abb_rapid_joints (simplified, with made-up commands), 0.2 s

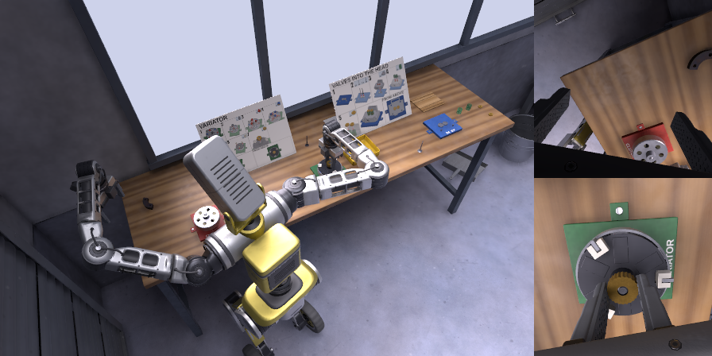R joints 84 126 -84 116 -86 89 87, 174 -544 85, 0 0 -100, -99 12 0, 30. L joints 132 46 -113 77 -65 104 -114, 472 308 286, 0 0 -100, 61 -80 0, 110. Torso joints 343. Base. Camera -576 327 1371, 53 -36 -77, -65 -75 -9
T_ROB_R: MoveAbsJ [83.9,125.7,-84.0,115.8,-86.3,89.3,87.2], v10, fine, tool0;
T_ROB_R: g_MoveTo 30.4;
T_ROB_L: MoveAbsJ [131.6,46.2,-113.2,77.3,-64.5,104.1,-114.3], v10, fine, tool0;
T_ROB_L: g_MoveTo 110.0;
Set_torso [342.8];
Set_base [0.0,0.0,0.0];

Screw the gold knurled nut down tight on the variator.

T_ROB_R: MoveAbsJ [83.3,125.3,-83.8,115.7,-86.3,89.4,115.9], v20, fine, tool0;
T_ROB_R: g_MoveTo 0.8;
